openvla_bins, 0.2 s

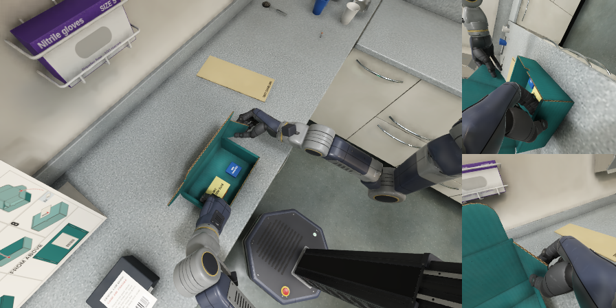R 19 -72 641, -81 34 48, -25 -94 23, 6, tips 17 35 124, 22 58 127, 7 55 125, -12 53 121, -27 53 110. L -64 169 617, -41 7 91, -65 68 -34, 3, tips 15 -37 124, 21 -56 125, 6 -54 125, -12 -52 121, -28 -52 109. Base. Camera 694, 6 -40 -91

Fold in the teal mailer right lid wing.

130 136 126 128 128 128 51 128 128 128 127 132 126 127 133 128 128 130 128 128 131 128 128 128 128 128 128 128 0 128 128 128 128 128 128 128 129 127 128 128 128 128 128 128 128 128 128
